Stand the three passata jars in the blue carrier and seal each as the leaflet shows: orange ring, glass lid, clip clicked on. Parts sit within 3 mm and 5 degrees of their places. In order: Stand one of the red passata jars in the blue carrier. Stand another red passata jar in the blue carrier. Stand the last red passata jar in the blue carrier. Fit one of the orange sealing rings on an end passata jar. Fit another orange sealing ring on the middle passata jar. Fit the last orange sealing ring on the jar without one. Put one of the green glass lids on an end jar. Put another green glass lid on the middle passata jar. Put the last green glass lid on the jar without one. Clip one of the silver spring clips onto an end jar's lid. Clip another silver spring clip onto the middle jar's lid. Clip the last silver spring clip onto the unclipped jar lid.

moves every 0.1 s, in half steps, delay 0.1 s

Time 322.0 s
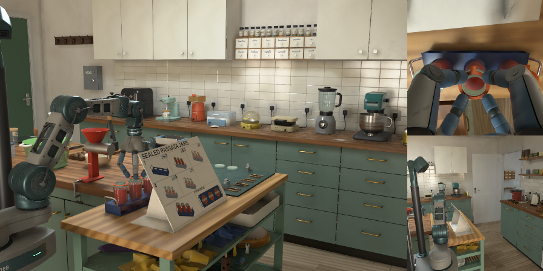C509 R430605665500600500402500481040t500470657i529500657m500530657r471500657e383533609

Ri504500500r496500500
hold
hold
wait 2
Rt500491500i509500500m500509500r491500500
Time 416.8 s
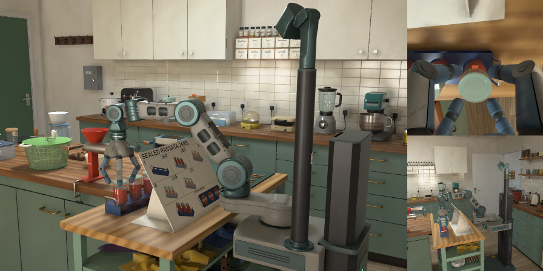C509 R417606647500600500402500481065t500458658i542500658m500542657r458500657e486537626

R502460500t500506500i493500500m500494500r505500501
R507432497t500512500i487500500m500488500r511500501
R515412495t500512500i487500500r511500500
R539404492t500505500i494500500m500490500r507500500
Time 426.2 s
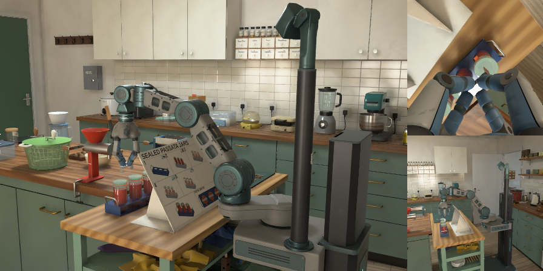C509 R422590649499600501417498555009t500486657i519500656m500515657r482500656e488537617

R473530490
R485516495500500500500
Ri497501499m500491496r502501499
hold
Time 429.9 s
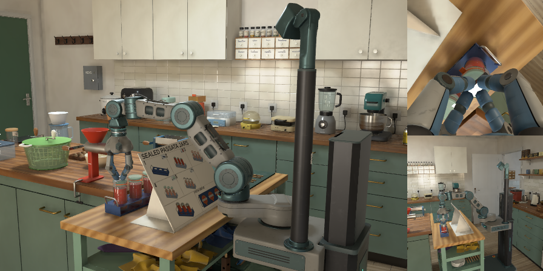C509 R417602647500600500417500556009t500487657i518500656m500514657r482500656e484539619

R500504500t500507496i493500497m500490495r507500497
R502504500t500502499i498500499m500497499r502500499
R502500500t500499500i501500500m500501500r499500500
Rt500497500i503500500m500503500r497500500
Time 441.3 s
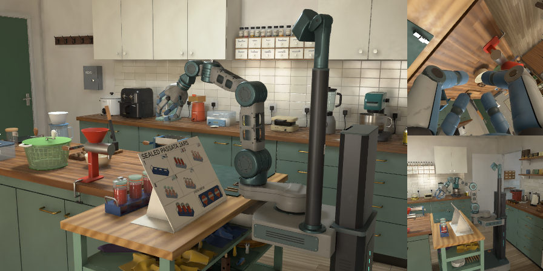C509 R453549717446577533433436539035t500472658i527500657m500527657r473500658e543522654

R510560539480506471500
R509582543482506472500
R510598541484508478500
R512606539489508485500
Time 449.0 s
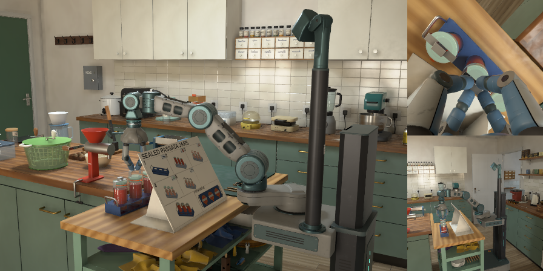C509 R429597665500600500556500583016t500484657i515500657m500519657r486500657e498543646

R500520498m501490495e498514491
R500518500e496518489
R502514500
R500510500500500500500
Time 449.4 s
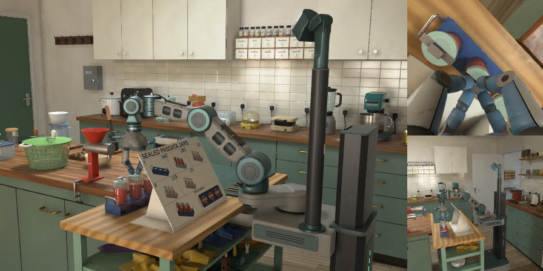C509 R429601664500600500556500583016t500484657i515500657m500519657r486500657e498545644

hold
hold
hold
R500506500
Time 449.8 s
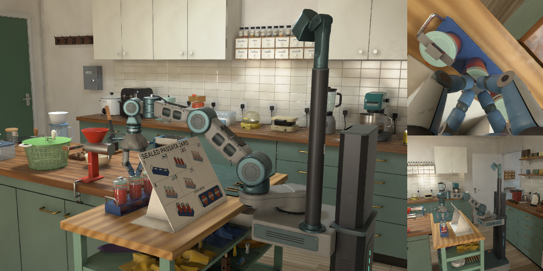C509 R429602665500600500556500583016t500484657i515500657m500519657r486500657e497546643

R500512500
R500518500
R500522500
R500524500t500505498i493500497m500492497r507500496
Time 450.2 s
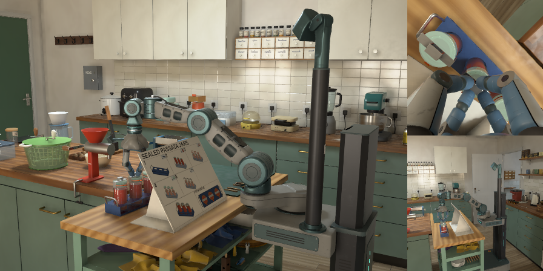C509 R429602664499600501556500583016t500484657i515500657m500519657r486500657e497548642

R498524500
hold
hold
R498514502t500507497i490500494m500488495r511500494
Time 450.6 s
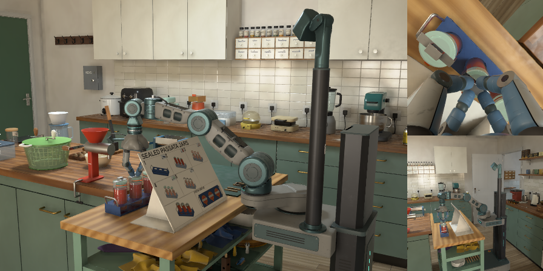C509 R429603664499600501556500583016t500484657i515500657m500519656r486500657e497548642

R498506502t500508496i488500493m500486494r513500493
R500498500
R500492500i488500494
R500492500
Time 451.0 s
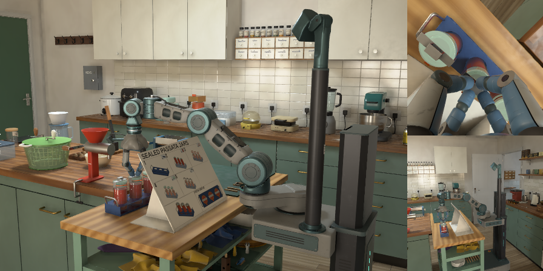C509 R429603665500600500556500583016t500484656i515500656m500519657r487500657e497547642

R500492502
R500494500
hold
hold
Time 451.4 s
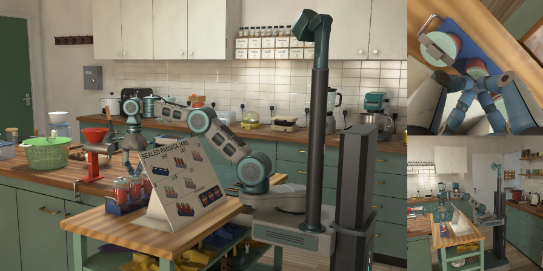C509 R429602664500600500556500583016t500484657i515500656m500519657r487500657e497546643

R502502500
R502506500t500506497i491500496m500489495r510500495
Rt500502499i497500498m500496498r503500498
R500500500t500499500i501500500m500501500r499500500
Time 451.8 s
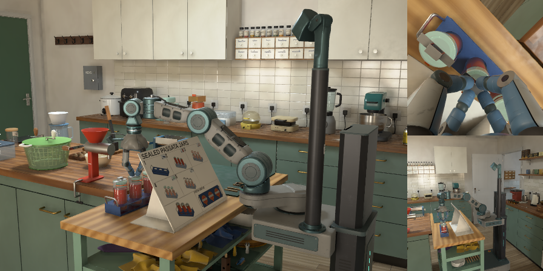C509 R429602664500600500556500583016t500484657i515500657m500519657r486500657e497547642

Rt500497500i503500500m500503500r497500500
Rt500495500i505500500m500505500r495500500
hold
Ri504500500m500502500r494500500
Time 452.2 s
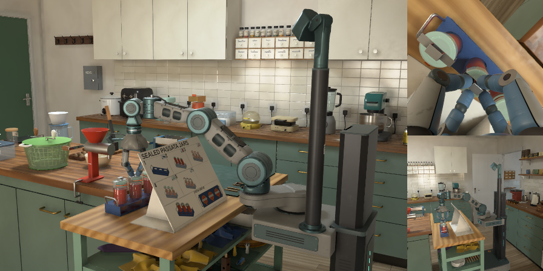C509 R429602664500600500556500583022t500481657i518500657m500522657r484500657e497547642

Ri503500500
Rt500499500i503500500r496500500
hold
hold
hold
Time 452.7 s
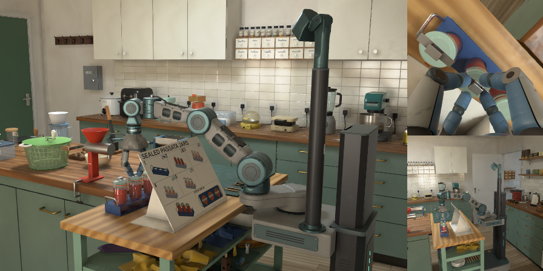C509 R429602664500600500556500583027t500478657i522500657m500524657r478500657e497547642

R500482500
R500462500t500496501i504500501m500504501r496500501e509466526
R504442501t500495501e510464531
R510430502m500503500e506482522
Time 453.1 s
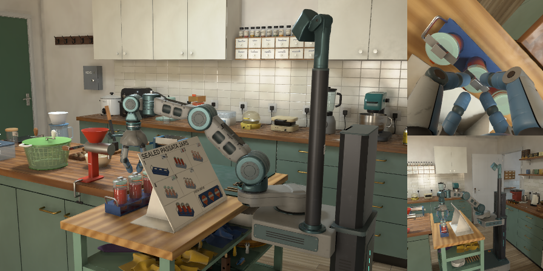C509 R429597664500600501556500583030t500476657i524500657m500525657r475500657e498544645

R524420495t500498500i502500500r498500500e511482506
R548410494500500502500e534466493
R571410505503500507500
R583420524507498516500
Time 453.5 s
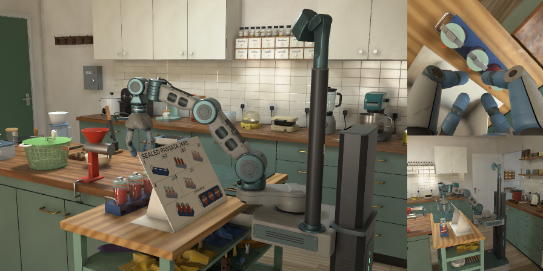C509 R436579664498600501556500583035t500473658i527500657m500527657r473500658e502538647

R582434546510496522500
R574444565513496527500
R563454577514496532500
R558462582516496532500
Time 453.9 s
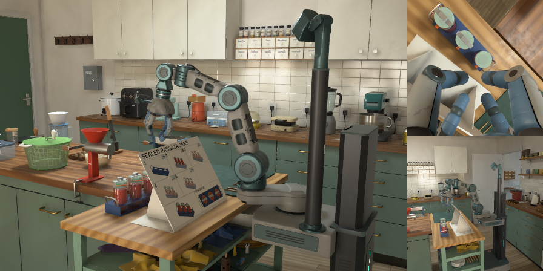C509 R452565675480598509553503585035t500473658i527500657m500527657r473500657e526525643

R558468590516496530500
R559476588518496528500e592498511
R562484593519494525500e582504507
R567492598518496520500
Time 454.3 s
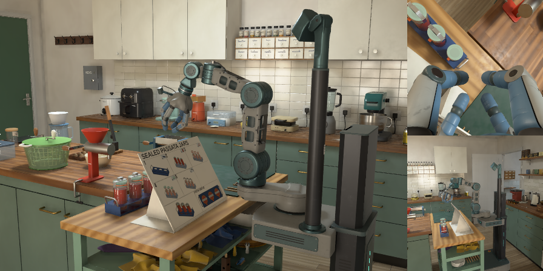C509 R464559694458589520549503587035t500472658i527500657m500527657r473500657e548522645

R569502597519496514500
R571510597520496510500
R574518595518498504500
R578526594516498499500
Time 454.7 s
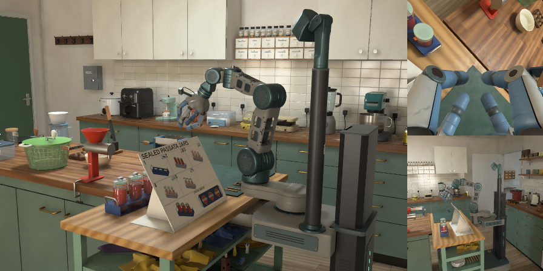C509 R480560715449580531546495588035t500472658i527500657m500527657r473500657e560524645

R578532592515498495500
R579536590512498492500
R577540590510500490500
R577546588507500485500
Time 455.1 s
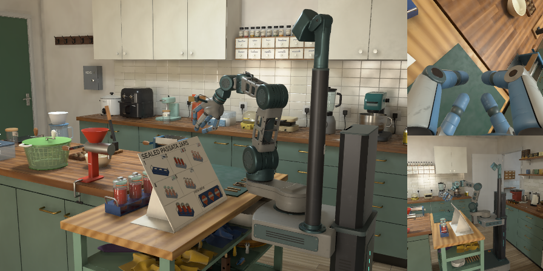C509 R497567735451579538544485588035t500472658i527500657m500527657r473500657e563524648

R578548586503498484500
R576550584501498484500
R574552583498498481500
R573554581494498480500
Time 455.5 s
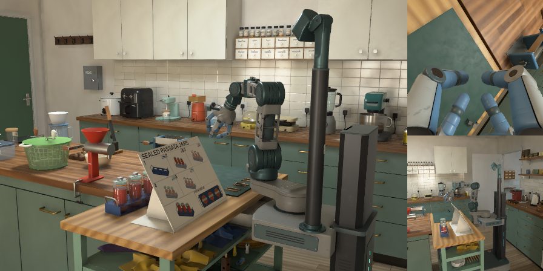C509 R514578753460583539541478589035t500472658i527500657m500527657r473500657e562523659

R571556581492498480500
R571556579488498479500
R568556576486498479500
R566558575484498478500
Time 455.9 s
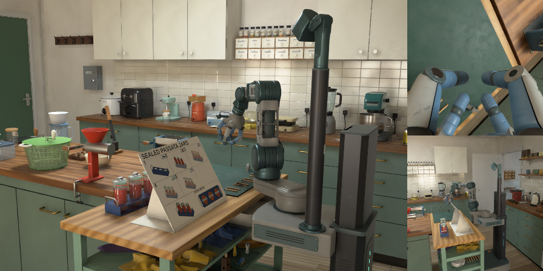C509 R530590770472591531535480591035t500472658i527500657m500527657r473500657e563523678

R566558575482498478500
R564560573480496479500
R562560573480496479500
R561560570480498479500
